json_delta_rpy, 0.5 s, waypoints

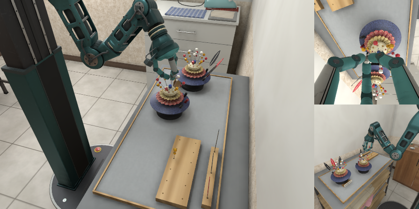R 465 25 230, 20 15 -97, -70 72 -3, 7, tips 0 -12 152, 11 6 152, -10 6 152. Base. Camera 638 -674 675, -24 74 -63, 95 30 -1

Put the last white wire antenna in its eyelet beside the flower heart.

{"arm": {"position": {"x": -13.8, "y": 16.7, "z": -3.1}, "rotation": {"roll": 1.6, "pitch": 0.0, "yaw": 0.2}, "grip": 0.00, "thumb": {"thumb_x": 0.0, "thumb_y": 9.1, "thumb_z": -5.2}, "index": {"index_x": -13.2, "index_y": -7.6, "index_z": -8.2}, "middle": {"middle_x": 13.1, "middle_y": -7.5, "middle_z": -8.3}}, "base": {"forward": -0.1, "left": 0.0, "turn_left": 0.0}}
